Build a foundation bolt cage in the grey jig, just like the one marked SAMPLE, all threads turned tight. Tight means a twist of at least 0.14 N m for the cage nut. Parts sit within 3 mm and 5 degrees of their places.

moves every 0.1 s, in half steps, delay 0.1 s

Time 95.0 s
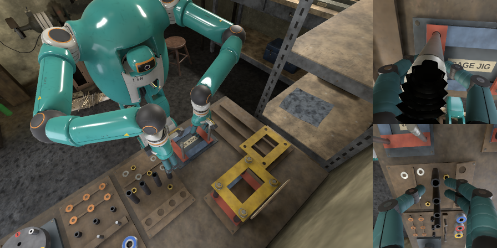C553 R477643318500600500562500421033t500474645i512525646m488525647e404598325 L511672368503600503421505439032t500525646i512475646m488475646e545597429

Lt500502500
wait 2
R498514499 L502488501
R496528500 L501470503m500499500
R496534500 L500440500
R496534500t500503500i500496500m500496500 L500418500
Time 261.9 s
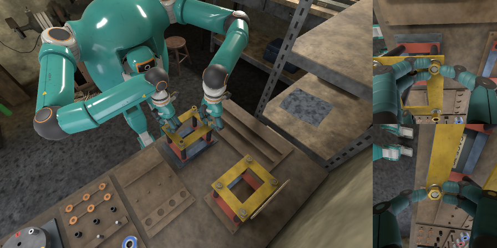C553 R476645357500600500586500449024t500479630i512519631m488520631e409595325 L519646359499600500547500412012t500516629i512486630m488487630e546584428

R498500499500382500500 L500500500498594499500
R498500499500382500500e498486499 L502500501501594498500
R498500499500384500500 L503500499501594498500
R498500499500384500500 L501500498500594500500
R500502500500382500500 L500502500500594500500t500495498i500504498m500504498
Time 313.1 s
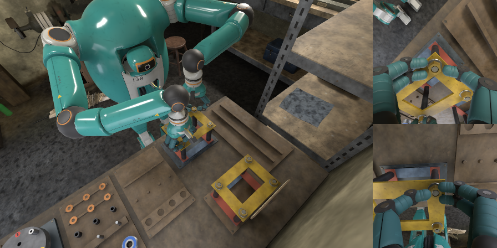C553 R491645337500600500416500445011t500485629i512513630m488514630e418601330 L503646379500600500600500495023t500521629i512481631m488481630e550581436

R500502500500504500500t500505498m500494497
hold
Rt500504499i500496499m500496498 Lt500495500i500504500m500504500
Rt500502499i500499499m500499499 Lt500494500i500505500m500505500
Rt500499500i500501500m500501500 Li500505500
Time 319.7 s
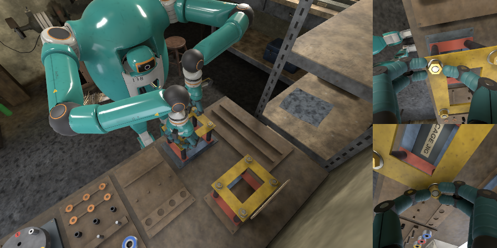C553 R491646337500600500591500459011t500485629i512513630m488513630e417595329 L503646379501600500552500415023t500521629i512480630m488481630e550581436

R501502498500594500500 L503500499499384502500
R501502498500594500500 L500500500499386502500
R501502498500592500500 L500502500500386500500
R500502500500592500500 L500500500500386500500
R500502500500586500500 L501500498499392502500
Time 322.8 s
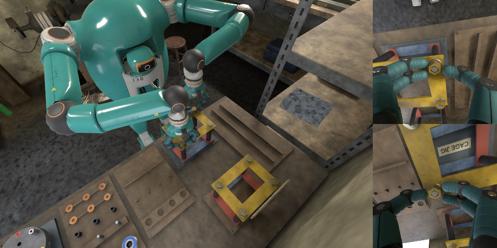C553 R491646337500600500589500546023t500479629i512519631m488519631e417593328 L503646379500600500589500546023t500521629i512480630m488481630e551582436

hold
Rt500505501i500495500m500495500 Lt500495500i500504500m500505500
hold
Rt500505500i500495500m500495500 Li500504500
Rt500499500i500495500m500495500 Lt500502500i500504500m500505500
Ri500495500m500495500 Li500504500m500505500
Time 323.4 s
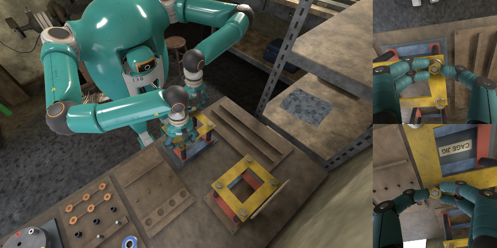C553 R491646337500600500588500547015t500483630i512515631m488515631e417593328 L503646379500600500589500546015t500517629i512484630m488485630e551582436

Ri500500499m500494499 Li500504501m500500501
Rt500503498i500498498m500498498 Li500504501m500499500
Rt500510494i500494496m500495496 Li500505500
Rt500512494i500491496m500494496 Lt500494498i500503498m500505498
Rt500510495i500491496m500493496 Lt500488494i500507495m500510495
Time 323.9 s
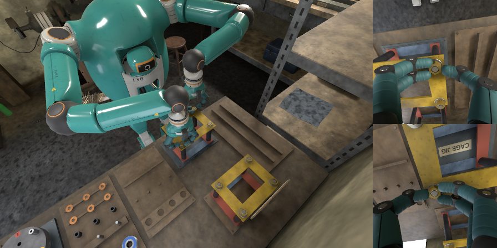C553 R491646337500600500588500547012t500483629i512513630m488511630e417593328 L503646379499600500589500546015t500519629i512489631m488486631e551582436

Rt500510495i500490495m500492495 Lt500487493i500508494m500512494
Rm500491495 Lt500491495i500507495m500510495
R500500500500518500500 L502500501500520500500t500490495i500508495m500511495e500492500
R500500500500554500500 L502500501500554500500
R500500500500578500500 L500500500501576498500
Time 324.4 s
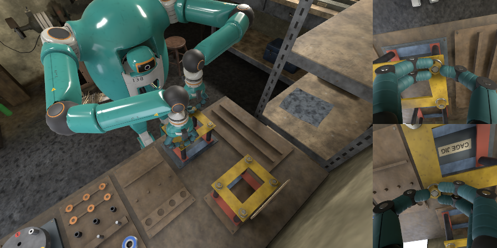C553 R491646337500600500591500542011t500484629i512513631m488512631e417593328 L503646379500600500592500540011t500516629i512489631m488487631e551581436

R500500500500586500500 L500502500501584498500
R500500500500586500500e502500501 L500502500500586500500
R500500500502586501500 L500500500500586500500
R500500500502586501500 L500500500500586500500
R500500500500586500500 L500500500501586498500
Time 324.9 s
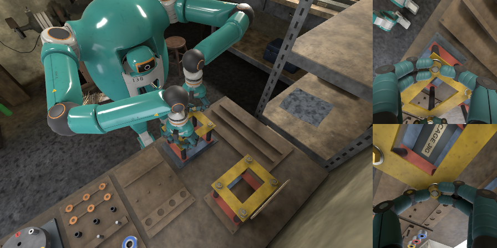C553 R491646337500600500594500466011t500484629i512513631m488512631e417594328 L503646379500600500594500465011t500516629i512489631m488487631e551581436

R500500500500580500500 L500500500501578498500
R500500500500570500500t500511494i500489494m500490494 L501500498500568500500
R500500500500562500500t500513493i500488494m500488493 L501500498500560500500
R500500500500558500500t500514491i500487492m500487492 L500500500500556500500
R500500500499544502500i500488493e502496501 L500500500500544500500
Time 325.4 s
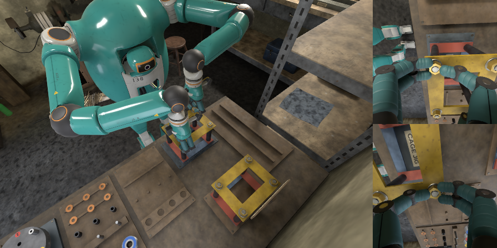C553 R491646337501600500550500413011t500484629i512512631m488512631e417597329 L503646379500600500549500413011t500516629i512489631m488487631e551581436

R501500498499522502500 L500500500500522500500m500511494
Rm500485491
hold
hold
L500500500498530499500
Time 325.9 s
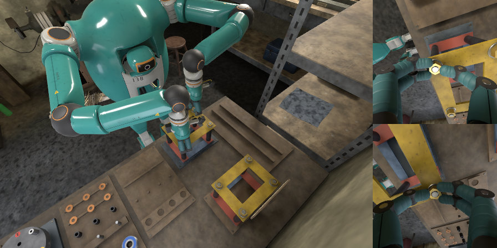C553 R491646337500600499532499405011t500484629i512511631m488513631e418596329 L503646379500600500531500405011t500516629i512489631m488487631e551582436

L500500500499562497500
L500500500501572498500e499492497
L501500498500574500500
L500500500500574500500
L500500500500568500500
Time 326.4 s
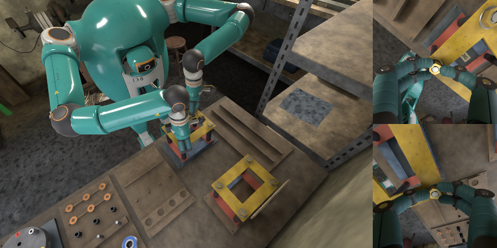C553 R491646337500600499532500405011t500484629i512511631m488513631e418596329 L503646379500600500474500403011t500516629i512489631m488487631e551581436

L500500500501542498500
L500500500500516500500t500489494i500509494m500512493
Lt500487493i500511494m500513493
L500500500500500500500t500486492i500512493m500515492
L500500500501506498500
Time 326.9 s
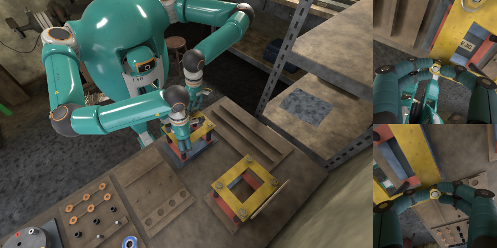C553 R491646337500600499532499405011t500484629i512511631m488513631e418596329 L503646379500600500450500413011t500516629i512489631m488488631e551581436

L500500500500534500500
L500500500500562500500
L500500500498576499500
L498502499498574499500
L500502500500548500500
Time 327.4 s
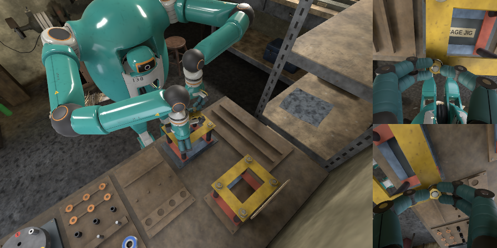C553 R491646337500600499532499405011t500484629i512511631m488513631e418596329 L503646379500600500417500444011t500517630i512488631m488489631e551581436

L501502498
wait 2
Rt500507497i500494497m500492496 Lt500492496i500508496m500507496
Rt500499500i500499500m500499500 Lt500500499i500501500m500501500
Rt500498500i500502500m500501500 Lt500502500i500499500m500498500
Rt500497500i500503500m500503500 Lt500503500i500497500m500497500
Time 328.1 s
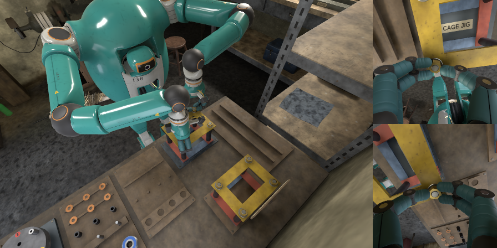C553 R491646337500600499532499405012t500483630i512511631m488513631e418596329 L503646379500600500410500456011t500517629i512487632m488489632e551581436

R498502499t500497500i500505500m500505500 Lt500504500i500496500m500495500
Rt500495500i500509500m500507500 Lt500506501i500492500m500490500
Ri500507500 Lt500504500i500494499
Rt500499500m500503500 Lt500501500i500497499m500495499
Rt500501500i500501499m500501499 Lt500498500m500499499
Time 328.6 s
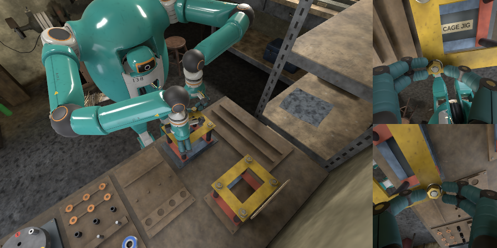C553 R491646336500600499531500405025t500477630i512519631m488520631e417597329 L503646379500600500410500457025t500523630i512480632m488481631e551581436

Rt500502500m500500499
R500490500 L500490500
R500474500 L500474500
R495458497 L504456505
R485448489 L514446512
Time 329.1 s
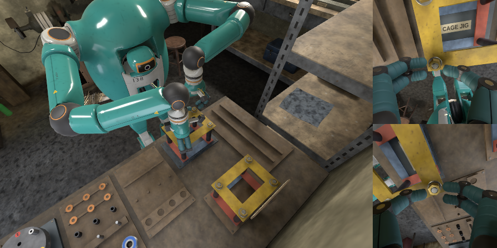C553 R491642336500600500532500405024t500479630i512520630m488520630e418595329 L503642379500600500410500456024t500521630i512480631m488480630e551580436

R467446473e468458484 L535448527e517462539
R443454454e440452476 L557456546
R430462445e428464478 L570462555
R428468444e429478483 L572468556
R439472452 L561472548
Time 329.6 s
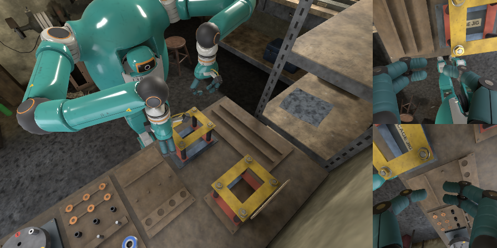C553 R477630326500600499532499405024t500479630i512520630m488520630e406586324 L517630389500600499410500456024t500521630i512480631m488480630e556571450

R457482467502500501500 L543482533
R476490482 L524490518
R490496492 L510496508
hold
hold
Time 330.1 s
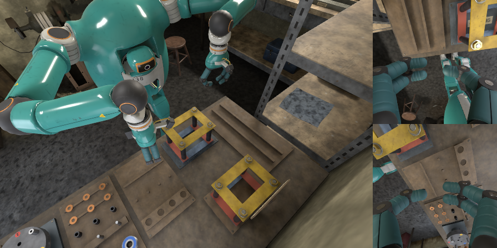C553 R469626320500600500532500405024t500479630i512520630m488520630e396583322 L525626396500600500410500456024t500521630i512480631m488480630e559569462

hold
hold
hold
hold
hold
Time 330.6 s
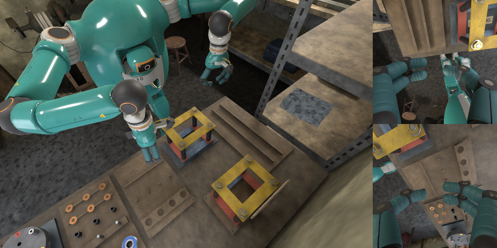C553 R469626320500600500531500405024t500479630i512520630m488520630e397583322 L525626396500600500410500456024t500521630i512480631m488480630e559569462

hold
hold
hold
hold
hold
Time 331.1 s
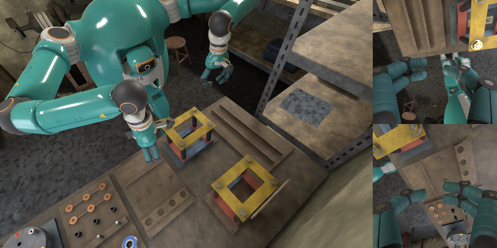C553 R469626320500600500531500405024t500479630i512520630m488520630e397583322 L525626396500600500410500456024t500521630i512480631m488480630e559569462

done
